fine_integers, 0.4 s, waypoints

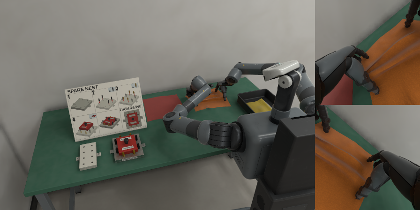R 718 -51 834, 1 0 -100, 100 8 1, 71, tips 17 -13 122, 29 105 124, 6 44 75, -13 41 66. L 703 150 835, 1 0 -100, -100 -10 -1, 67, tips 17 13 122, 28 -97 126, 6 -44 75, -13 -41 66. Base. Camera -635 560 1778, 81 -10 -58, -16 -99 -6
71833,-5069,83418,21224,23094,39,7130,1723,-1328,12162,2898,10525,12375,560,4379,7490,-1315,4064,6638,70251,15008,83492,-23170,21061,-96,6711,1695,1325,12171,2813,-9681,12569,560,-4389,7513,-1315,-4064,6639,0,0,0

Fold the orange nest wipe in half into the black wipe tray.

71849,-5069,83335,21226,23096,31,7168,1707,-1329,12159,2918,10561,12355,560,4385,7481,-1318,4065,6591,70027,15047,83266,-23189,21092,-28,6470,1713,1281,12255,2713,-9181,12669,560,-4391,7525,-1318,-4064,6608,-2,0,-4
